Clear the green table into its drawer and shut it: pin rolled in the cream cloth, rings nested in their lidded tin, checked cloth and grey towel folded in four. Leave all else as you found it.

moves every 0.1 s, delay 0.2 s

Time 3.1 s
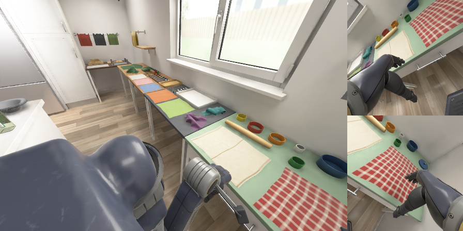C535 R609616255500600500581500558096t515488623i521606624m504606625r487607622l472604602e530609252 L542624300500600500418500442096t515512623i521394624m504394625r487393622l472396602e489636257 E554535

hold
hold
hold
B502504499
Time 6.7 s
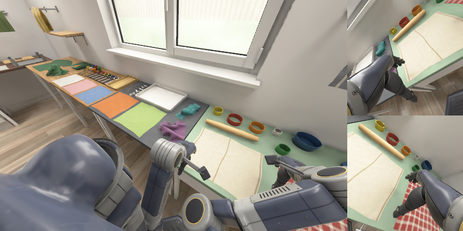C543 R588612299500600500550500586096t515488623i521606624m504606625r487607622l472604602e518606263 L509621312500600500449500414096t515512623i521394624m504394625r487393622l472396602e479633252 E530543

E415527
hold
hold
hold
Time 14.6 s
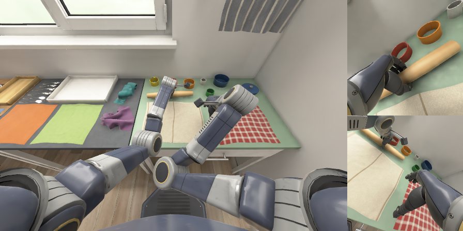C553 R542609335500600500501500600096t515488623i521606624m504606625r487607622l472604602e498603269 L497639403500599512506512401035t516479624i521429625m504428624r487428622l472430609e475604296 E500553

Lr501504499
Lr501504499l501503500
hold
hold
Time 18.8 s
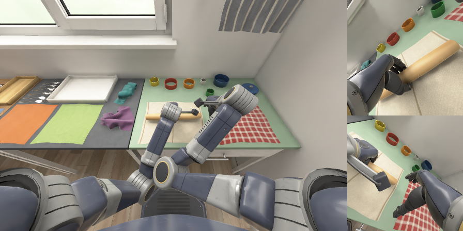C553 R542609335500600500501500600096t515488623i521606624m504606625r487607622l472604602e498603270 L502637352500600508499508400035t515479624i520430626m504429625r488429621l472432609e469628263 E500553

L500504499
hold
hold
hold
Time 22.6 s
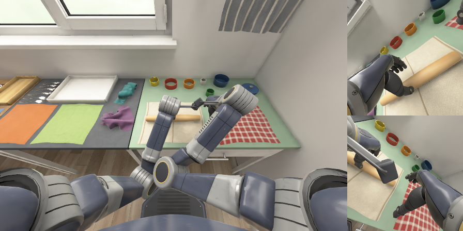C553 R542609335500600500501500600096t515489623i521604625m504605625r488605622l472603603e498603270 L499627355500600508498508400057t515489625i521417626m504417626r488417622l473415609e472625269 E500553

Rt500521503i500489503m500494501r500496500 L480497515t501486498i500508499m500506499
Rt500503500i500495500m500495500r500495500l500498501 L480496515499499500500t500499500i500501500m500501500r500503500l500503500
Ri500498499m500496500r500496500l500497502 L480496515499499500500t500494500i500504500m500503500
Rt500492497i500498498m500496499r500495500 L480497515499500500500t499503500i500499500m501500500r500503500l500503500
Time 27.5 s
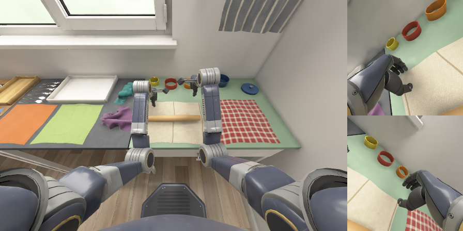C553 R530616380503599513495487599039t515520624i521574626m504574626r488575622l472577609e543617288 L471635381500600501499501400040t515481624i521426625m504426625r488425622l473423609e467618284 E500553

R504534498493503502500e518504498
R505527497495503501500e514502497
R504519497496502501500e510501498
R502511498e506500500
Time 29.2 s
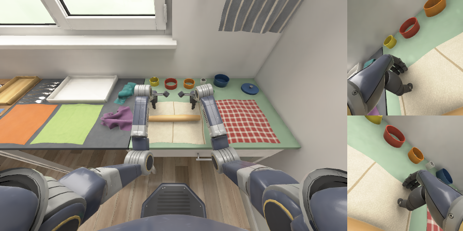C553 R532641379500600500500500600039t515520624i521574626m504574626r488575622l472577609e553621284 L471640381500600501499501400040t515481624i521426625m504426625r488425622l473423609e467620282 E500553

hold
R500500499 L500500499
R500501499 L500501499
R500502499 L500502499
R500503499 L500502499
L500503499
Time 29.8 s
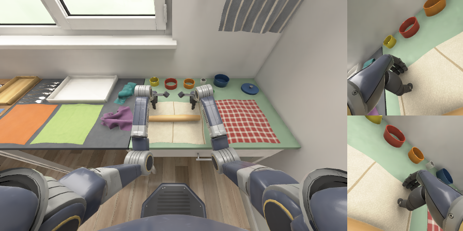C553 R532641379500600501500499600039t515520624i521574626m504574625r488575622l472577609e553621284 L471641381500600501499501400040t515481624i521426625m504426625r488425622l473423609e466620282 E500553

R500503499i500500499
R500504499 Lt500500501
Lr500503500l500503500
Lt500495500i500502500m500501500r500506500l500505500
Rm499501500 Lt501490499i500505500m500503500l500505500
Ri500500501 Lt501492499l500504500
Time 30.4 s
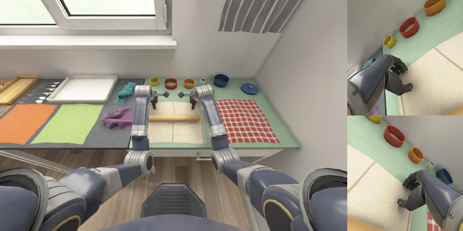C553 R532641380500600501500499600039t515520624i521574625m504574625r488575622l472577609e553621285 L471641381500600501499501400040t515481625i521426625m504426625r488427622l473425609e467620283 E500553

Rt500499500 Lt501495499r500503500l500503500
Lm500502500r500503500l499504500
Lr500503500
Ri500499500r500497500l500497500 Lt500500501l500502500
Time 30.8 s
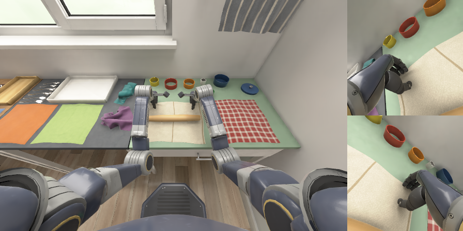C553 R532641380500600501500499600040t515519624i521574625m503574625r488575622l472577609e553621285 L471641381500600501499501400030t515475624i521430625m504428625r488431622l473430609e467620283 E500553

R500503497t501509499i500495499m501498500r500494500l500494500 L499502498t500501500i500499500r500499500l500499500
Rt501518496i500490498m501495499 Lt500501500i501500500r500498500l500497500
R500503497t503529492i500485496m501492498r500496500l500496500 L500503497t499502500r500495500l500495500
R500503496t503530489i500484496m500490498r500497500l500497500 Lt499500501i500502500m500502500r500498500l500498500
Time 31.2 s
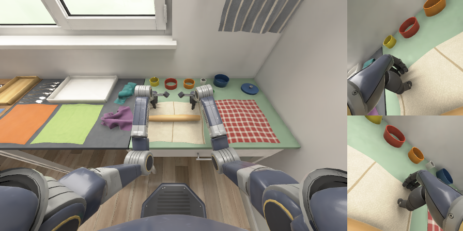C553 R532641380500600501500499600038t515520624i521573625m504574625r488572622l472574609e553621284 L471641381500600501499501400030t515475624i521430625m504430625r488434622l473432609e466620283 E500553

R500502496t502520492i500487496m500492498r500496500l500496500 L500503496t500492499i499504500r500503500l500503500
R500502496t500508498i500492499m500494500r500494500l500494500 L499503496t502481495i499510498m500505499
R500502497t500500501i499494499r500494500l500494500 L499503496t503470489i499516495m500509497r500505500l500505500
R500503497t499498502i499496500m500498501r500495500l500495500 L499503497t503473489i500516495m500509497r500503500l500504500
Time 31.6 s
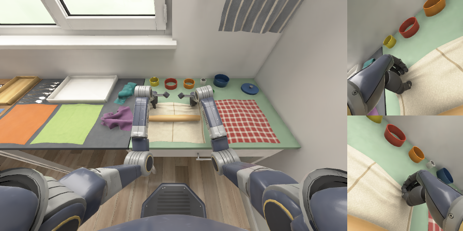C553 R532642378500600501500499600000t518550616i521558622m504563622r488566622l472568609e553622283 L471641380500600502499502400024t515471623i521432625m504432625r488433622l472431609e466620282 E500553

R500504496t499495503m500499501r500495500l500495500 L500502497m500507499r500504500l500504500
R500504495t499495503i500498500 L500502497t501491497i500509498m500505500r500504500l500504500
Rt500495503r500497500l501497500 Lr500504500l500504500
R500504496t500499501i500497500m500499500 L500503497t501490496i499511497m500504500r500504500l500504500
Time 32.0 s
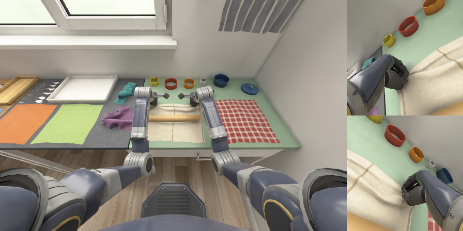C553 R532641378500600501500499600000t516547618i520557623m504560623r488560622l472562609e553622283 L471642379500600501499501400000t517450617i521443622m504441622r488437622l473435609e466621281 E500553

R500504496t501507498i500494499m500497500r500498500l500498500 Lt501492497r500504500l500504500
R500504496t501511496i500493498m500496500 L500504497m500503499r500504500l500504500
R500504496t502517492i500489496m500494499r500498500l500498500 L500504496m500503499r500503500l500503500
R500505495t503518491i499487495m500494498r500498500l500498500 L499504496t502491496i500513496m500503499r500502500l500502500
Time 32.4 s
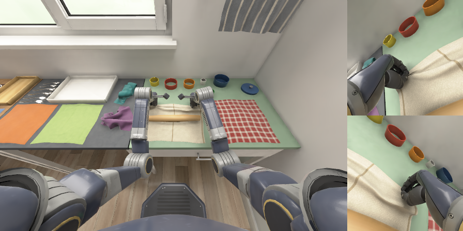C553 R532641377500600501500499600000t516544620i521555623m504559623r488557622l473559609e553622282 L471641379500600502499502400000t516448617i521442624m504444623r488442622l473440609e466621281 E500553

R500504495t504519490i499486494m500495498r500498500l500498500 L499504496t503487493i499515494m500504499
Ri499485494r500498500l500498500 Lt503486493i499516494m500504499r500501500l500501500
R500504496t504518490i499484493m500495498r500498500l500498500 L500504496t503485492i499517494m501505499r500502500l500501500
R499504496t504518490 Ll500502500
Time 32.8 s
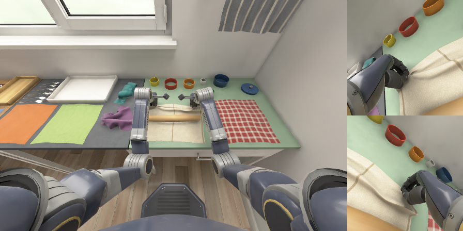C553 R532641376500600501500499600000t515549619i521555624m504554623r488554622l472556609e553623281 L471641378500600502499502400000t516448618i521443624m504446623r488445622l473443609e466622280 E500553

R500500500500500500500t500492506i498499502m500500503r500495500l500495500 L500500500500500500500t503484492i499518493m501505498r500502500
Rm500499503r500495500 Lt503484491r500502500l500502500
Rt501495504i499497501m500498502r500495500l501495500 Lt503483491m500505498
Rt501502501i500494499m500495500 Li499518492
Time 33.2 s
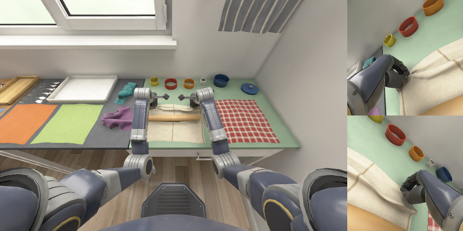C553 R532641376500600501501499600000t514547622i522554625m504554625r488550622l472552609e553623281 L471641378500600503499503400000t516448618i521443625m505447623r488447622l473445609e466622280 E500553

Rt501504500i500494499m500494500 Ll500501500
Rt502508497i499494498m500497499 Lt503483490m500506497r500501500
Rt503523490i498486494m501494496 Lt503483490i497518492l500501500
Rt505535483i497480491m501492495
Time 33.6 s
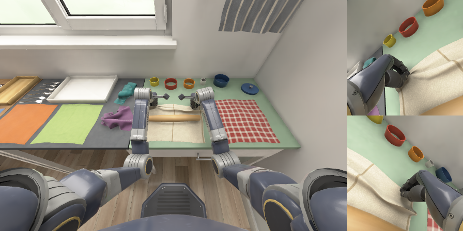C553 R532641376500600502501498600000t514543625i522552626m504550626r488547622l473549609e553623281 L471641378500600503499503400000t516447619i522443625m504448624r488448622l473446609e466622280 E500553

R500501500t506536481i497480490m501491495 Li498519492
R499501503i497481491
R499502507t506533482
R500502509
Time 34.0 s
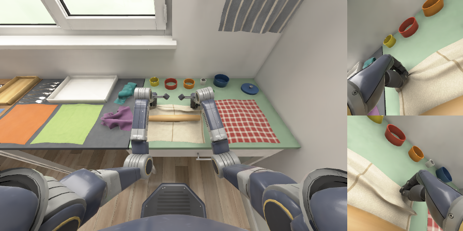C553 R532641376500600501501499600000t513547624i522549625m504549625r488547622l473549609e553623281 L471641378500600503499503400000t515447619i517442625m504448623r488449622l473447609e466622280 E500553

R500502510
R500502510
R501502509
R501502509
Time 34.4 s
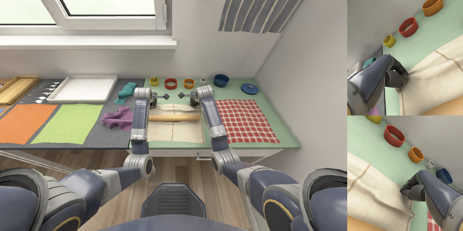C553 R532641380500600501501499600000t513548623i521550626m504549625r488547622l473549609e553621284 L471641378500600503499503400000t515447619i516442625m504448623r488449622l473447609e466622280 E500553

R501502509
R500502506
hold
hold
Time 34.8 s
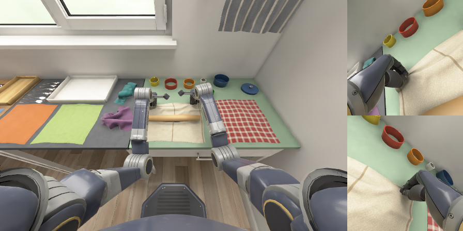C553 R532641384500600501500499600000t513548623i521550626m504549625r488547622l473549609e552619287 L471641378500600503499503400000t515447619i517442625m504448623r488449622l473447609e466622280 E500553

hold
R500498500
R501497500t506531483
R501496499t505522489i498486494m501494496r500502500l499503500
R500496497t503505497i499497498m501499498r500505500l499505500
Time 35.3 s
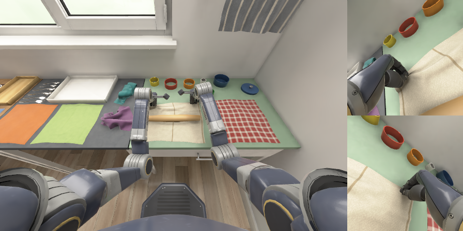C553 R532641384500600501501499600000t513549623i521550626m503549625r488547622l473549609e552618288 L471641378500600503499503400000t515447619i517442625m504448623r488449622l473447609e466622280 E500553

R500498496t503488501i501508501m500509501r500513501l499511500
R500499496t503493501i503501499m500503500r500506500l500505500
R500499496t502486501i501508499m500510500r500508499l501510500
R500499496501500500500t501495500i500502499m500502499r500502499l501503500
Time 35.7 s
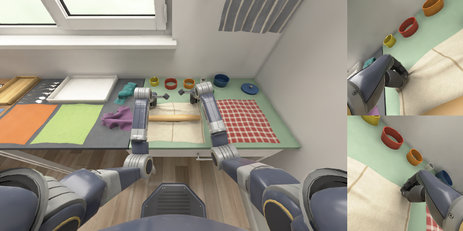C553 R532640383500600501501499600000t514544623i521555626m504554625r488555622l472556609e552619287 L471641378500600503499503400000t515447619i517442625m504448623r488449622l473447609e466622280 E500553

R500500496t500490500i500509500m500509500r500509500l501508500
R500500496t500496500i500503500m500503500r500504500l500503500
R499499496t500491500i500508500m500508500r500508500l500508500
R499499496t500496500i500503500m500503500r500503500l500504500
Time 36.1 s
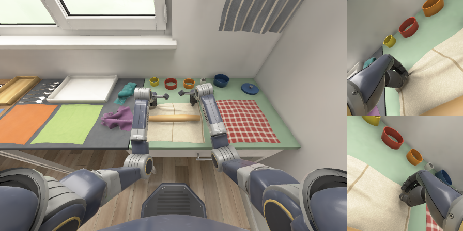C553 R532640382500600502501498600015t515532624i521562625m504563625r488563622l473564609e552620285 L471641378500600503499503400000t515447619i517442625m504448623r488449622l473447609e466622279 E500553

R499500496t500492500i500508500m500507500r500507500l500508500
R500500496t500496500i500504500m500503500r500504500l500504500
R500500496t500493500i500507500m500507500r500507500l500507500
R500499496t500497500i500503500m500504500r500504500l500503500
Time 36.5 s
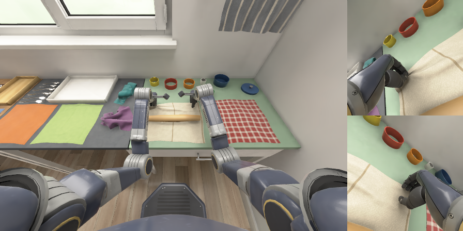C553 R532640380500600502501498600027t515526624i521568625m504568625r488568621l473571609e552621285 L471641378500600503499503400000t515447619i517442625m504448623r488449622l473447609e466622279 E500553

R500499496501500500500t500494500i500506500m500507500r500506500l500506500
R500499496
Rt500496500
hold
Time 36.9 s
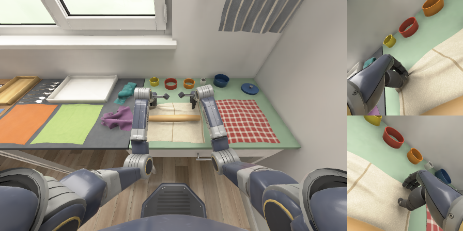C553 R532640379500600503501497600040t515520624i521574625m504575625r488575622l472577609e553621283 L471641378500600503499503400000t515447619i517442625m504448623r488449622l473447609e466622279 E500553

hold
hold
R499502499
R499504499501500500500
R499503499
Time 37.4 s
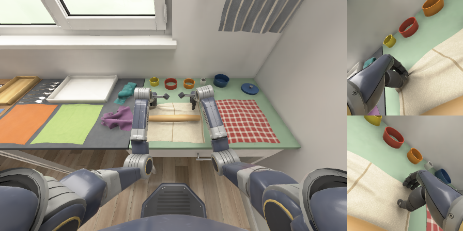C553 R532640379500600503501497600044t515517624i521576625m503577625r488577622l472579609e553622283 L471641378500600503499503400000t515447619i517442625m504448623r488449622l473447609e466622280 E500553

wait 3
R499502500
R500503500
R500503499t502500501
R500504499t502501501
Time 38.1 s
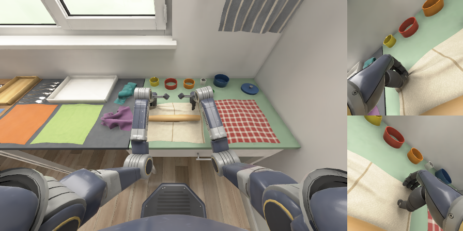C553 R532641379500600504500496600045t514517624i521576625m503577625r488577622l472579609e553622283 L471641378500600503499503400000t515447619i517442625m504448623r488449622l473447609e466622280 E500553

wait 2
Rt502501500
hold
Rt503502500
hold
Rt501504500i500499500m501499500r500495500l500495500
R500504498t502513498i500494499m501497499
R500504497t502522496i500489499m500494499
R500504497t503532491i499484497m500491498r500497500l500497500
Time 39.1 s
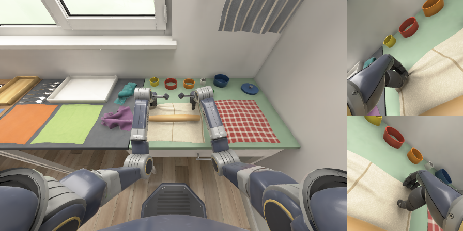C553 R532641379500600503500497600041t514519624i521574625m504576625r488573622l472575609e553622283 L471641378500600503499503400000t515447619i517442625m504448623r488449622l473447609e466622280 E500553

R500503497t503528490i499485496m500491498r500496500l500496500
R500502498t502519493i499488497m500491499r500494500l500494500
R500502497t500506499i500493499m500493500r500493500l500493500
R500503497t500499502i500495500m500496501r500494500l500494500
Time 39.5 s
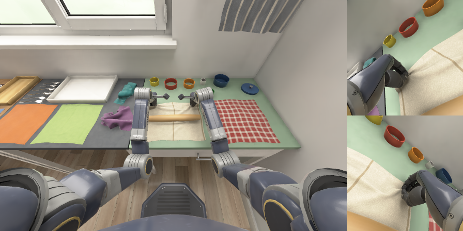C553 R532642378500600504501496600000t517549616i520560622m504565623r488568621l472570609e553623281 L471641378500600503499503400000t515447619i517442625m504448623r488449622l473447609e466622280 E500553

R500504497i500494499m500497500r500494500l500494500
R500505497t499496503i500497500m500498501r500495500l500495500
R500505497t499493503i500500501m500500501r500496500
R500505497t499492503r500497500l500497500
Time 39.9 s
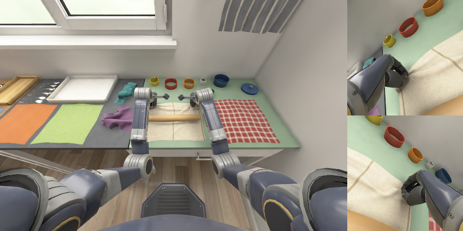C553 R532642378500600505501495600000t516547619i520558623m504560623r488560622l472562609e553623281 L471641378500600503499503400000t515447619i517442625m504448623r488449622l473447609e466622280 E500553

Rt499493503r500497500
Rt500494502i501501501m500501501l501498500
Rt500495502i501502501r500499500
Rt500494502
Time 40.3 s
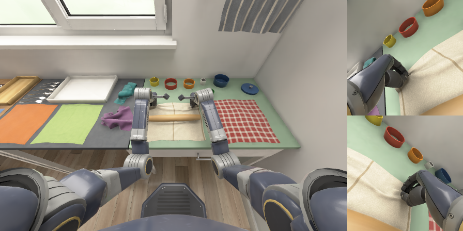C553 R532641378500600505501495600003t516541622i520558624m504560624r488557622l472560609e553623281 L471641378500600503499503400000t515447619i517442625m504448623r488449622l473447609e466622280 E500553

hold
Rt499494502m500501501
Ri500503501r500501500l500501500
R500505497i500501501m500500501r500504500l500503500
R500504497t500500501r499500500l499500500
Rt501510497i500495498m500497499r500499500l500499500
Rt502517494i499491497m500495498r500497500l500497500
R500504499i499491497m500495498
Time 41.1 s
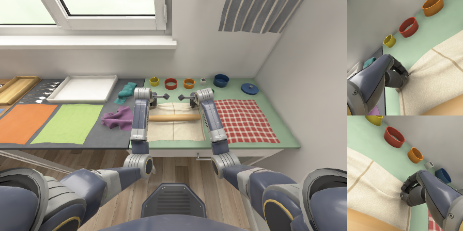C553 R532641378500600505501495600005t516540623i521559625m504560625r487558622l472560609e553623281 L471641378500600503499503400000t515447619i517442625m504448623r488449622l473447609e466622280 E500553

R500502499t503519490i499488495m500494498r500498500
R500503498t503519489i500487494m500494498l500499500
Rt504520489i500486494r500498500l500499500
Rl500498500
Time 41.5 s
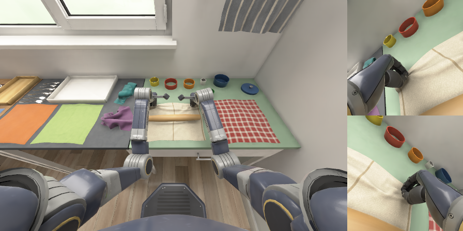C553 R532641377500600504501496600000t515548620i520555624m504556623r487556622l472558609e553623281 L471641378500600503499503400000t515447619i517442625m504448623r488449622l473447609e466622280 E500553

Rm501496498
Ri497485494m501496498r500499500
Rl500499500
R500504499
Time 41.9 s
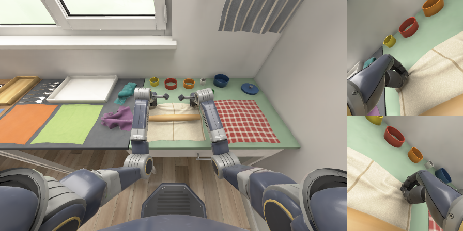C553 R532641377500600504501496600000t515551619i522555624m504554623r487554622l472555609e553623281 L471641378500600503499503400000t515447619i517442625m504448623r488449622l473447609e466622280 E500553

Rt504518490m500495498r500499500
hold
R501503499
Ri500484493
Rl500499500
hold
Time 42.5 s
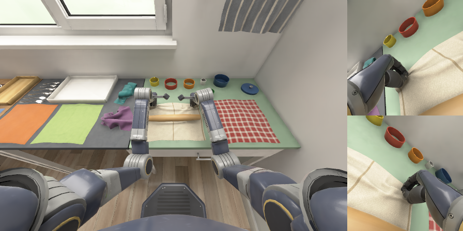C553 R531641377500600504500496600000t514551619i520556624m504553623r487553622l472555609e553623281 L471641378500600503499503400000t515447619i517442625m504448623r488449622l473447609e466622280 E500553

Rt504518490r500499500
hold
Ri496486494m500495498
hold
Ri496485494
R501501499l500499500 L500499499500500500500
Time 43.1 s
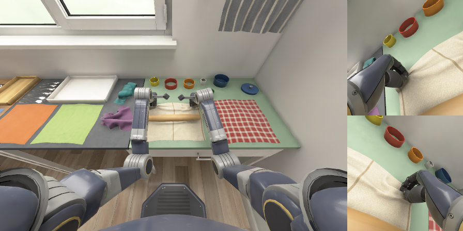C553 R531641377500600504501496600000t514553619i523554624m504553623r487552622l472554609e553623281 L471641378500600503499503400000t515447619i517442625m504448623r488449622l473447609e466622280 E500553

R502498499i499484493r500499500 L499496499
R501495499500501499500i501482492 L499493498501500500500
R500492498t505518490i500482492 L500490498502500500500
R500489497t504517490m501494498 L500490497502500500500
